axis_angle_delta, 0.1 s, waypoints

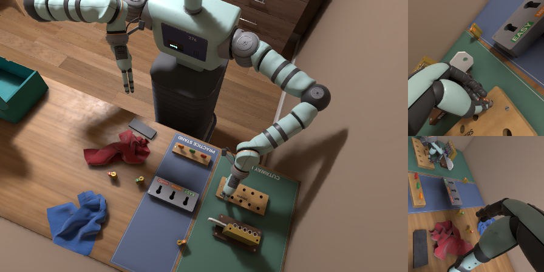R 380 -82 305, 0 0 -100, 83 56 0, 81, tips 13 -10 103, 18 89 104, 3 90 105. L 526 366 46, 0 0 -100, -100 -1 0, 4, tips 13 -31 104, 20 -47 105, 6 -48 105. Base. Camera 821 271 975, -46 -6 -89, -37 92 12

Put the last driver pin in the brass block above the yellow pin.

right position: 0.0 0.0 0.0; rotation: 0.27 -0.10 -0.96 0.2
left position: 0.0 0.0 0.2; gripper: 0.0; thumb: 0.1 -1.0 -0.3; index: -0.1 0.2 -0.1; middle: 0.0 0.4 -0.2
base: 0.0 0.0 0.0
